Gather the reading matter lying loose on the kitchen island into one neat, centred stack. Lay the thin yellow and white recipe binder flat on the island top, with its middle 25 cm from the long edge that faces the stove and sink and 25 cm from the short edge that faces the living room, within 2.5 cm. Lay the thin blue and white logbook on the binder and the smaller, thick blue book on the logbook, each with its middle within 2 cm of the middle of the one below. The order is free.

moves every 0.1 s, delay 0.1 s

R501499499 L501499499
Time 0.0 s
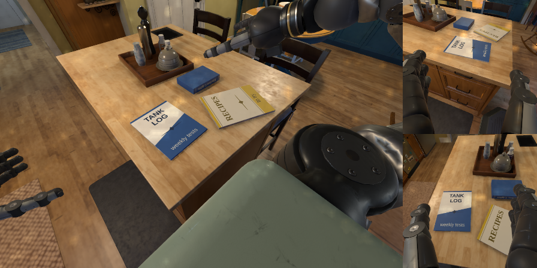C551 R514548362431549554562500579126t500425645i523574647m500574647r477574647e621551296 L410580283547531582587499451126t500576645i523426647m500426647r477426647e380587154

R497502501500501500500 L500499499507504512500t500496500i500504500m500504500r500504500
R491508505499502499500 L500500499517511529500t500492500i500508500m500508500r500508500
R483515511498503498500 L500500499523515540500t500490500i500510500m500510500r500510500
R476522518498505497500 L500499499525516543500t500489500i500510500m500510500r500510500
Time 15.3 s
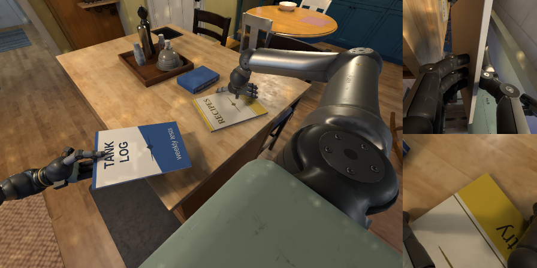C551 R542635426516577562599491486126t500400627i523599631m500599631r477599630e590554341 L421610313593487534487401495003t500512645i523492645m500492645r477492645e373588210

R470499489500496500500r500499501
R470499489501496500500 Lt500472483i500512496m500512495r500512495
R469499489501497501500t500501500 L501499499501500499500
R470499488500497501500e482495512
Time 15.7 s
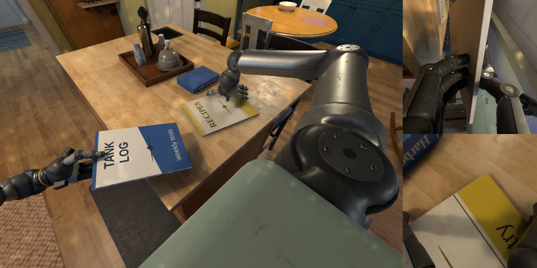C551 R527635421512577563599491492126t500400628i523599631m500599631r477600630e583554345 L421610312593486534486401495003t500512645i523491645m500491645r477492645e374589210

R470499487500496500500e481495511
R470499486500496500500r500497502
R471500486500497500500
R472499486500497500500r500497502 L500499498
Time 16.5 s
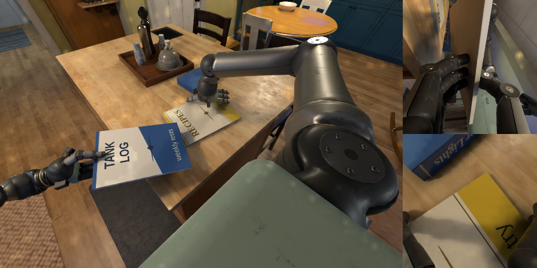C551 R504635411505577564600491503126t500401627i523599631m500599631r477598631e570553352 L421610312593485534486401495003t500512645i523491646m500492645r477492645e374589210

R472500483500496500500
R472500483500496500500
R473500483500497500500
R473500484500497501500
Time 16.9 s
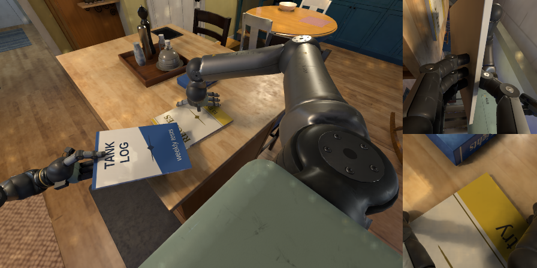C551 R492635405501577564599491509126t500400627i523599631m500599631r477598631e561553355 L421610312593485534486401495003t500512645i523491646m500492645r477492645e374589210

R474499484500497501500e477499505 Lt500471482m500511496r500511496
R479499487500497500500e479497504
R484500490501498500500r500499501
R492500494t500501500
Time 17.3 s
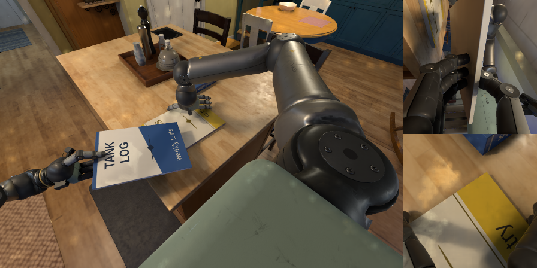C551 R481635399498577564599491514126t500400628i523599631m500599631r477599631e551552357 L421610312593485534486401495003t500512645i523491646m500491645r477491645e374589210

hold
hold
hold
R501494505r500497502
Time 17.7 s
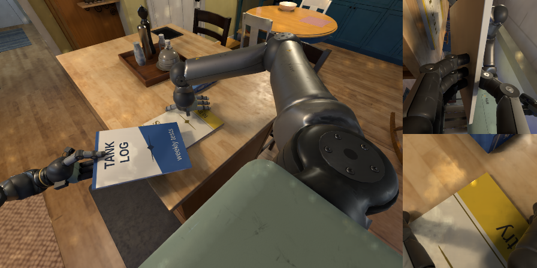C551 R481635398498577564599491514126t500401627i523599631m500599631r477600630e550552357 L421610312593485534486401495003t500512645i523491646m500491645r477491645e374589210

R501487510t500501501i500498501m500498501r500499501
R501474510t500504504i500494503m500494503r500501500e502487499
R502463506500499500500t500508507i500491505m500491505r500502499e504477498
R505455498500496500500t500511509i500490507m500490507e510466495
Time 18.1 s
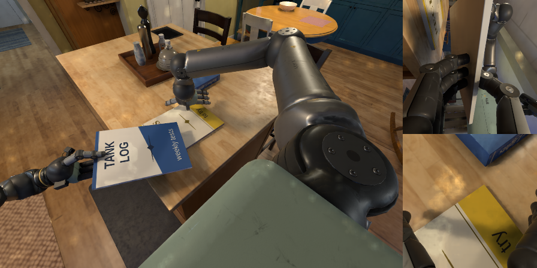C551 R481625402497577564599491515126t500403630i523593634m500593634r477600631e552546357 L421610312593485534486401495003t500512645i523491646m500491645r477491645e374589210

R508454490500492499500t500512509i500489508m500489508r500502498e517464492 L501498499
R512459483500488498500t500512508i500488508m500488508e527473489 L505498503500499499500
R516469479500485498500t500511508i500488508m500488508e535487487 L511498509500497499500t500471481i500511496
R517473478500483498500t500511507i500488506m500488506e541498485 L518499517501495499500
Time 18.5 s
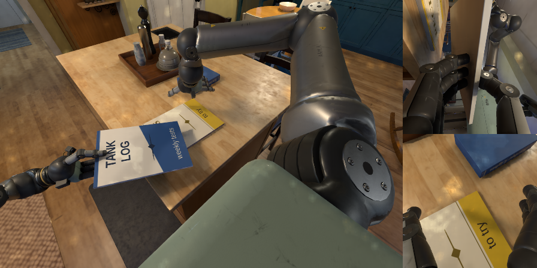C551 R486608396488577563594489531126t500416640i523581643m500581643r477601629e565535352 L423610315592485535486401495003t500512645i523491646m500491645r477491645e375590210

R516474479499483498500t500510506i500488504m500488504 L524498524501493499500
R515475479499484498500t500511504i500488502m500488502 L528499529500491499500
R514477480500485498500t500511502i500490501m500490501 L531499532500489500500
R511482485500488498500t500511500i500490500m500490500 L531498533500489500500
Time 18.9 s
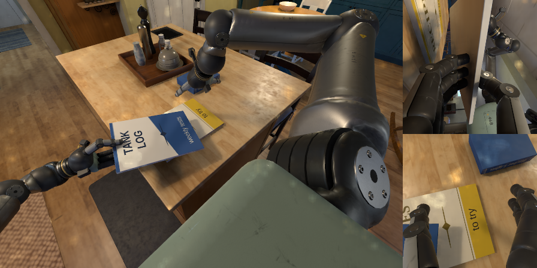C551 R491598387475578558584487553121t500428646i523566647m500566647r477601629e581539345 L434609327587486546487401493003t500512645i523491646m500491645r477491645e380598214

R507487490500492499500t500509500i500490500m500490500 L531498533501489499500
R502493494t500509499i500497499m500497499 L531499533501489499500
Rt500508500i500497500m500497500 L531499532500489500500e522518517
Rt500506501i500498500m500498500r500497502 L527500527498491503500e517511516
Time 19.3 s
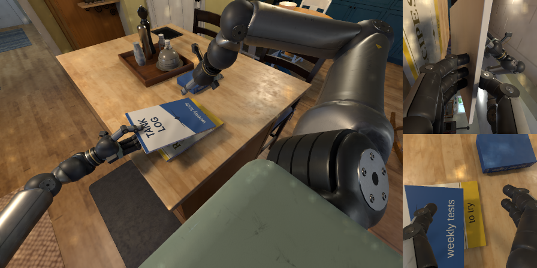C551 R493595385472578556579487559104t500438645i523558647m500558647r477601629e585541343 L446609341580485558488401492003t500512645i523491646m500491645r477491645e386604218

Rt500512502i500490501m500490501r500491506 L521504521495493506500e509502514
Rt500498499i500498500m500498500r500497502 L512507511492496510500e499492510
R500498498t500499499r500495503 L504508502490498512500e492485508
Rt500498498r500494503 L499510498489499513500t500470480m500511496r500511496e489481507
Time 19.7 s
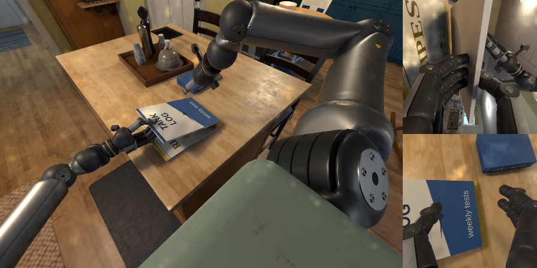C551 R493595385472578556580487559095t500442646i523554647m500554647r477596633e585541343 L453613349576504565503400503003t500512645i523491646m500491646r477491646e388603224

R500500498r500491506 L499510498489500513500e490480511
R498506497r500489508 L499510499488500514500e492479514
R496513495r500489508 L500510499488500514500
R493522492r500488508 L501510499489500513500t500473482i500513494m500513494r500514494
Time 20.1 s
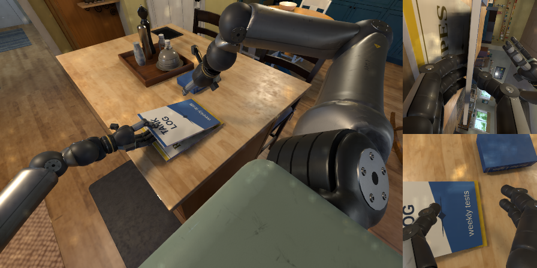C551 R492597384472578556580487559095t500443645i523555647m500555647r477586639e585541343 L453618349573527563520404518002t500509643i523490647m500490646r477490646e385597228

R490529491r500488506 L500510499489500513500
R489532490r500488504 L499509499490500512500t500475484i500515493m500515493
R490532490r500488502 L499507499491500510500
R492525491r500489501 L501505498493500508500t500477486i500517493m500516493r500516493
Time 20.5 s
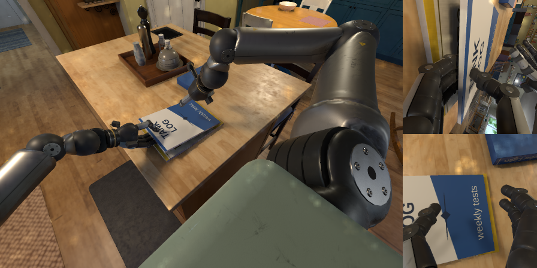C551 R488612381472578556580486559095t500443645i523555647m500555647r477570647e580542346 L453624349565551556539414534001t500507642i523488647m500488647r477488647e384586236

R494517493r500489500 L500503499496500506500
R497508495r500490500 Lm500517492r500518492
Rt500508501i500495500m500495500r500498500 L500500498499500501500
Rt500521501i500488501m500488501r500494502
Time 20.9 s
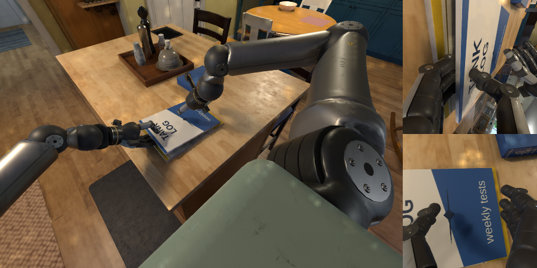C551 R486617379472578556580486559095t500443645i523555647m500555647r477558647e578543348 L453625349563556554543417537001t500507641i523488648m500488647r477488647e384584238

Rt500499500i500501500m500501500r500499500 Lt500479488i500518492m500518492
R500500499r500498499 L500499498500500501500
R500504499 L502499499
R500509498r500499499 L504499499500499501500
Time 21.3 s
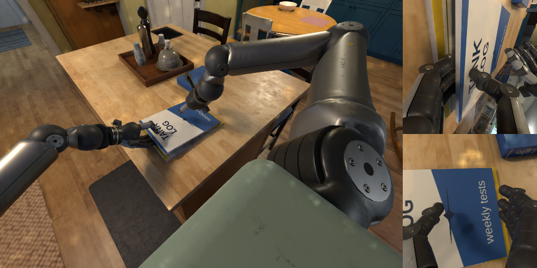C551 R486617379472578556580487559090t500446645i523554647m500554647r477556647e578543348 L453625349562557554543418537001t500507641i523488648m500488647r477488647e384584238

R500511498 L505498499
R500511499t500499500 L504498499499499500500i500519491
R500511499
R500510499 L501499499500500500500t500484492i500515494m500514494r500514494
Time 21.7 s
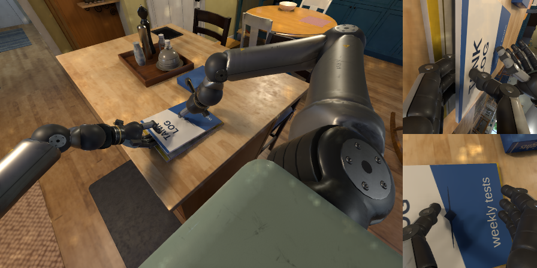C551 R486622379472578556580487559095t500443645i523555647m500555647r477555647e578545348 L455625349561558554543418538001t500507641i523488648m500488647r477488647e385584239

R500506498 L501498499500500501500t500495498i500505498m500505498r500505498
R501505498 L502495499t500501500i500499500m500500499r500500499
R501506499 L503494500499500502500m500500499r500500499
R501506499500500498500 L503494501498500502500t500502500i500501499m500501499r500501499
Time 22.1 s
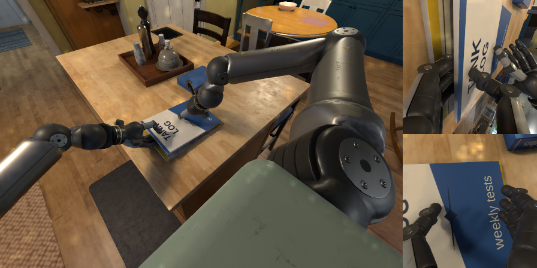C551 R486624379470578555580488559094t500444645i523555647m500555647r477555647e579546348 L455625349560559554544419539006t500507641i523484649m500484648r477484648e385583240

R501507499 L502493501498500502500t500502500i500502499m500502499r500502499
L501493500t500504501i500501499m500501499r500501499
R501507499t500498500 L497494496t500509502i500498498m500499498r500498498
L491494492t500509503i500499497
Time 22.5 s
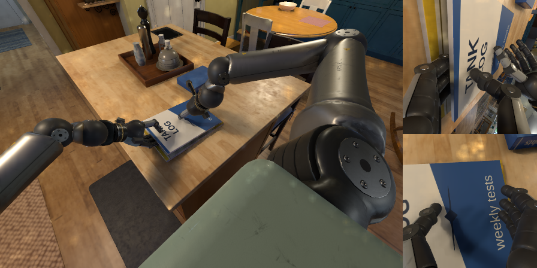C551 R486624379469578555580490560094t500444645i523555647m500555647r477555647e579547347 L456624350559561552546421541012t500509641i523480649m500480649r477480649e386582242

Rt500498500 L487495488t500508503i500502497m500502497r500502497
L484496485t500506502i500504497m500505497r500505497
L483497484t500504501i500506497m500506497r500506497
Rt500500501 L484496485i500507497m500507497r500507497
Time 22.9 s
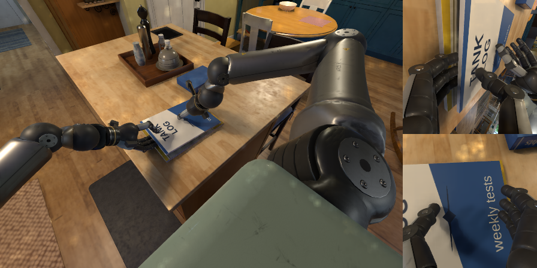C551 R486624379469578555580490559096t500442644i523555647m500555647r477555647e579547347 L451624345559561553546421540023t500518644i523477647m500477647r477477647e383582237

L486497487
Rt500501501 L488500488t500501500i500501501m500500501r500501501
Rt500501500 L493501492i500499502r500499502
Rt500502500 L498500496r500498502
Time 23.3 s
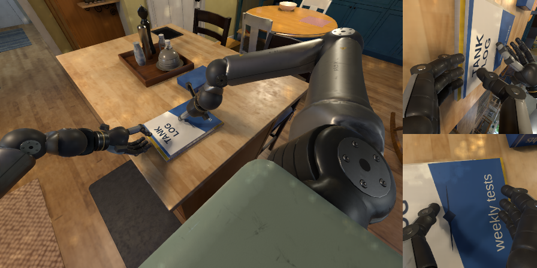C551 R486626379471578555580487559097t500441645i523555647m500555647r477555647e578546348 L445623340559561553546421541020t500520645i523482645m500482645r477482645e379581231

Li500499501
hold
R500498498t500502500 L499499498
R500490498 L496494495
R500479499 L492488492
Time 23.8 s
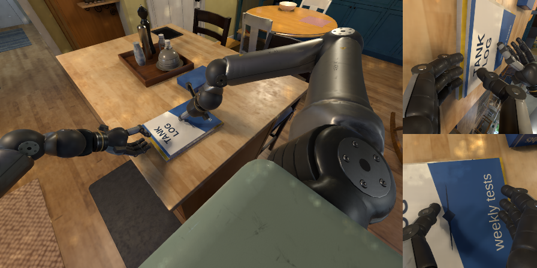C551 R487626379472578555580487559095t500443645i523555647m500555647r477555647e578546348 L445623340559561552546421541022t500520645i523481647m500481646r477481647e378581231

R500466501t500500501e499486499 L486481487
R500458506t500498500i500502500m500502500r500502500 L483476482t500502500i500498500m500498500r500498500
R501464522502502501500t500494500i500506500m500506500r500506500 L479473480t500506500i500495500m500495500r500495500
R503478538503504501500t500491500i500509500m500509500r500509500 L478475479t500509500i500491500m500491500r500491500
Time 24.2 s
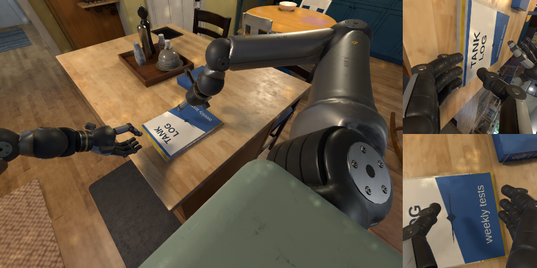C551 R487610384472577557580487558098t500442645i523557647m500557647r477557647e579542347 L437613333559561553546421541025t500522645i523479647m500479646r477479647e373576224

R504490549504505501500t500490500i500511500m500511500r500511500 L478478480t500511500i500489500m500489500r500489500
R504496553504505502500t500491500 L478480481t500512500i500488500m500488500r500488500
R504499553504505502500 L479483481t500513500i500488500m500488500r500488500
R505499552505505502500 L481484481t500513500i500488500m500488500r500488500
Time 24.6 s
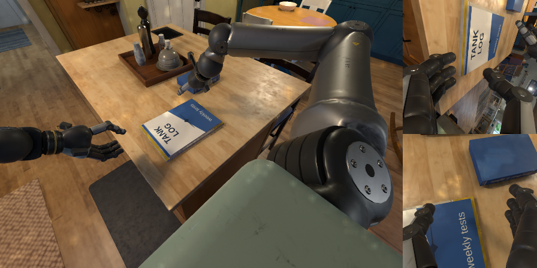C551 R488608406474574562584486552120t500431645i523568647m500568647r477568647e579543347 L428605325559561553546421541050t500534645i523467647m500467646r477466647e369571214

R504499552505504502500t500499500 L484487484t500513500i500488500m500488500r500488500
R504499551505504502500e486496507 L489490488t500512500i500489500m500489500r500489500
R504499552504505502500e482495508 L494494493
R504499553505505502500
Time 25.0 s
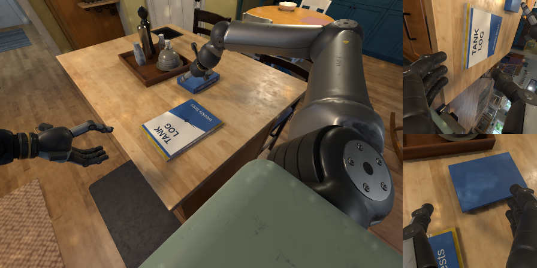C551 R490608430477570568588485545121t500430645i523568647m500568647r477568647e574542350 L423601320559561552546421541076t500547645i523454647m500454647r477454647e367569209

R504501552505505502500
R504500552505505502500
R503499552504505502500
R503499551504504502500
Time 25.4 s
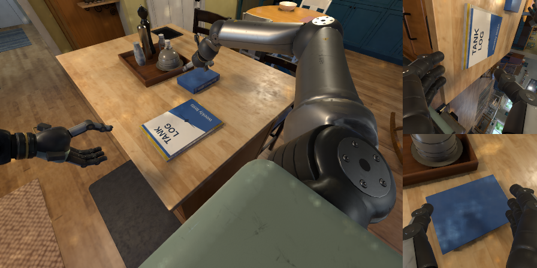C551 R492608454481566573592486537121t500430645i523568647m500568647r477568647e563542354 L423601320559562552546421541079t500549645i523452647m500453646r477452647e367569209

R503499550505504502500
R504501550505505502500
R503507545504504502500
R501515536503503501500
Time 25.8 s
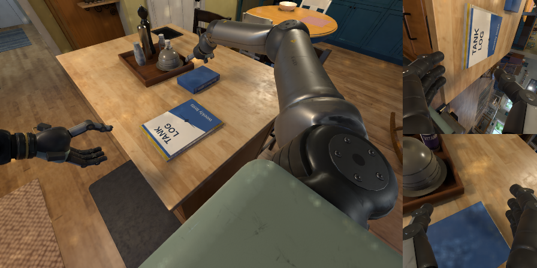C551 R494610476483561577594486531121t500430645i523568647m500568647r477568647e546547358 L423601320559562552546421541079t500549645i523452647m500453646r477452647e367569209

R501519519503502500500
R500518504502501500500
R500511498
R500503497
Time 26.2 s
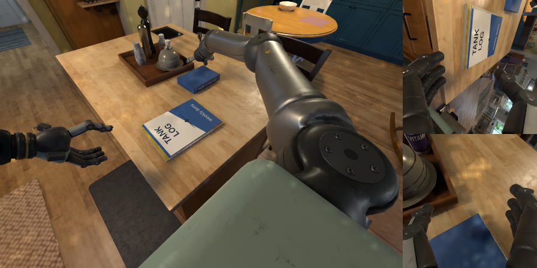C551 R494617481485560579595486529121t500430645i523568647m500568647r477568647e538553358 L423601320559561552546421541079t500549645i523452647m500453646r477452647e367569209

hold
hold
hold
hold
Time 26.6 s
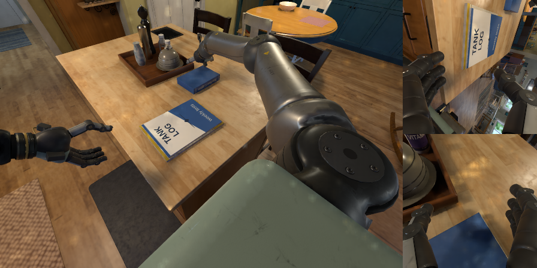C551 R494618481485559579595486529121t500430645i523568647m500568647r477568647e538553358 L423601320559561552546421541079t500549645i523452647m500453646r477452647e367569209

hold
R501498497
hold
hold
hold
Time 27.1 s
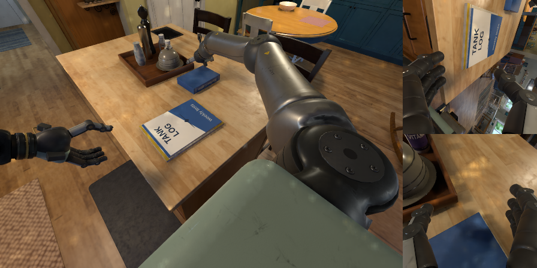C551 R494618481485559579595486529121t500430645i523568647m500568647r477568647e538553358 L423601320559561552546421541079t500549645i523452647m500453646r477452647e367569209

R500504497
R499510496
R499515495
R499516495
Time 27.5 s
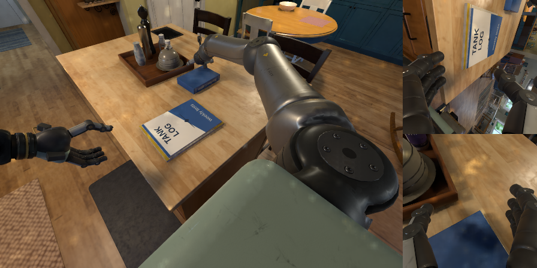C551 R494622480485560579595486529121t500430645i523568647m500568647r477568647e538555358 L423601320559561552546421541079t500549645i523452647m500453646r477452647e367569209

R499514493
R501511489
R506505485
R511500482
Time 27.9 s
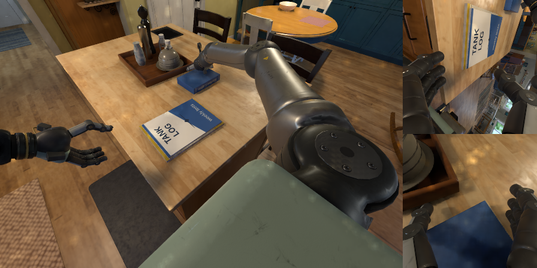C551 R494627477485559579595486529121t500430645i523568647m500568647r477568647e540557358 L423601320559561552546421541079t500549645i523452647m500453646r477452647e368569209

R517498479
R522500477
R524500477
R524501478
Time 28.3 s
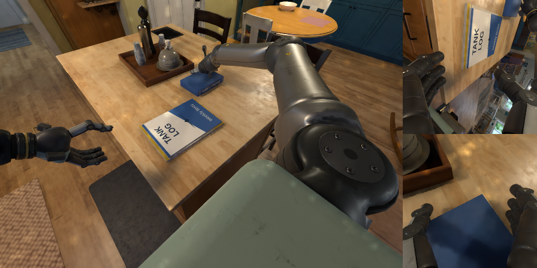C551 R501627469485559579595486528121t500430645i523568647m500568647r477568647e554554357 L423601320559561552546421541079t500549645i523452647m500453646r477452647e367569209

R524501478t500501500
R524500478
R523500478
R522500479
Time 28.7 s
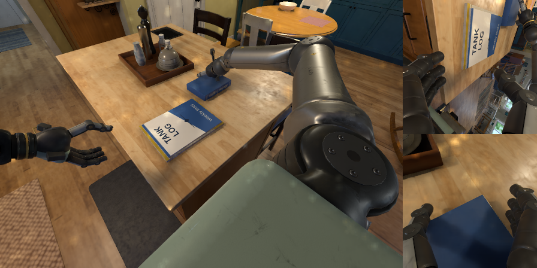C551 R511627461485559579595487528121t500430645i523568647m500568647r477568647e568552353 L423601320559561552546421541079t500549645i523452647m500453646r477452647e367569209

R518500483t500501500
R513500487
R507500493
hold
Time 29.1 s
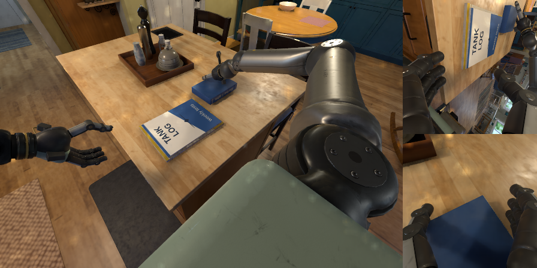C551 R517627455485559579595487528121t500430645i523568647m500568647r477568647e578553348 L422601320559561552546421541079t500549645i523452647m500453646r477452647e367569209

hold
R501494505
R502485510t500498500i500502500m500502500r500502500
R500469509500501500500t500494500i500505500m500505500r500505500e494490503
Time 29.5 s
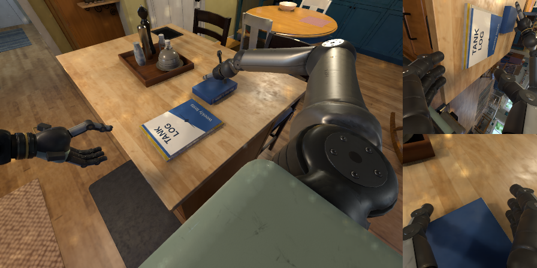C551 R518625457485560579595486529121t500430645i523569647m500569647r477569647e578552348 L422601320559561552546421541079t500549645i523452647m500453646r477452647e367569209

R499459503499503501500t500491498i500508498m500508498r500508498e498488500
R497465493496507502500t500489496i500510496m500510496r500510496e495488502
R497479486493513504500t500489494i500511494m500511494r500511494
R495489485491516505500t500488493i500512493m500512493r500512493
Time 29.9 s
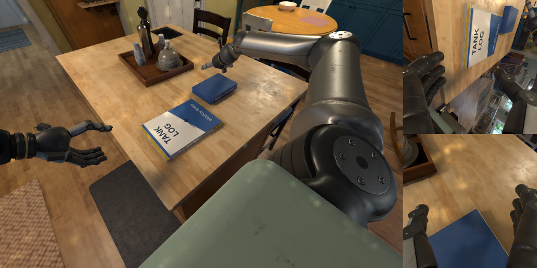C551 R517612456491563577598491519126t500420642i523579644m500579644r477579643e577547349 L422601320559561552546421541079t500549645i523452647m500453646r477452647e367569209

R495494485490517504500t500487492i500512492m500512492r500512492
R495495484490516504500t500488491i500511492m500511492r500512492
R495495484490517505500i500508494m500508494
R496496484490517505500
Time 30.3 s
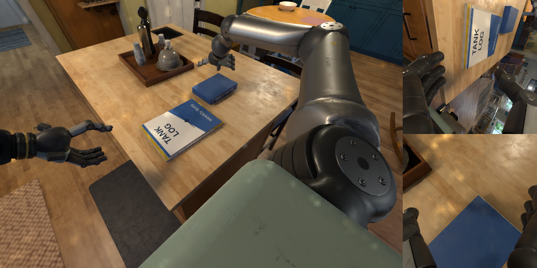C551 R516610450502572569600498499126t500409635i523591636m500591636r477591636e571544351 L423601320559561552546421541079t500549645i523452647m500453646r477452647e367569209

R495497483490516504500
R496498484491516504500
R496498484491517505500
R496499484490517505500
